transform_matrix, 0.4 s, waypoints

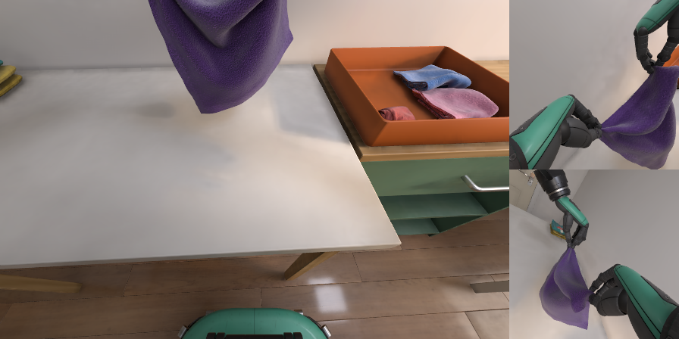R 605 -51 1072, 17 28 -94, 52 79 33, 0, tips 14 48 122, 20 64 126, 4 46 123, -13 50 122, -27 52 110. L 596 142 1070, 34 -8 -94, -92 20 -34, 0, tips 15 -40 125, 20 -51 126, 4 -52 125, -13 -47 121, -28 -49 109. Base. Head 0 32. Camera 245 0 1088, 59 0 -80, 0 -100 0
right matrix: -0.835 0.522 0.173 0.605 0.550 0.787 0.280 -0.051 0.010 0.329 -0.944 1.072; gripper: 0.000; thumb: 0.014 0.048 0.122; index: 0.020 0.064 0.126; middle: 0.004 0.046 0.123; ring: -0.013 0.050 0.122; little: -0.027 0.052 0.110
left matrix: -0.220 -0.916 0.335 0.596 -0.976 0.205 -0.081 0.142 0.006 -0.345 -0.939 1.070; gripper: 0.000; thumb: 0.015 -0.040 0.125; index: 0.020 -0.051 0.126; middle: 0.004 -0.052 0.125; ring: -0.013 -0.047 0.121; little: -0.028 -0.049 0.109
base: 0.000 0.000 0.000
head: -0.001 0.559

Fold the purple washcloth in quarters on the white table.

right matrix: -0.840 0.512 0.181 0.657 0.543 0.788 0.290 -0.050 0.006 0.342 -0.940 1.072; thumb: 0.020 0.075 0.106; index: 0.020 0.043 0.118; middle: 0.005 0.041 0.120; little: -0.028 0.052 0.110
left matrix: -0.234 -0.907 0.351 0.645 -0.972 0.216 -0.090 0.144 0.006 -0.363 -0.932 1.069; thumb: 0.020 -0.077 0.106; index: 0.019 -0.029 0.116; middle: 0.005 -0.043 0.120
